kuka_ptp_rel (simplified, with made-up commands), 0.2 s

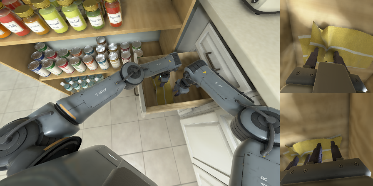R joints 92 4 -119 59 -67 21 18, 568 -72 525, -9 2 -100, -77 -63 6, 31. L joints 79 -8 -114 24 -70 16 75, 618 69 473, -1 0 -100, -79 -61 1, 52. Torso joints 316. Base. Head 31 69. Camera 207 28 1183, 31 19 -93, 52 -85 0

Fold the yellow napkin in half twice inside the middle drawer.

R: PTP_REL {A1 0.03, A2 0.45, A3 -0.04, A4 0.48, A5 0.00, A6 -0.21, A7 -0.03}
L: PTP_REL {A1 -0.98, A2 -0.81, A3 1.11, A4 -2.06, A5 -0.06, A6 -0.71, A7 -1.32}
L: GRIP(42.2)
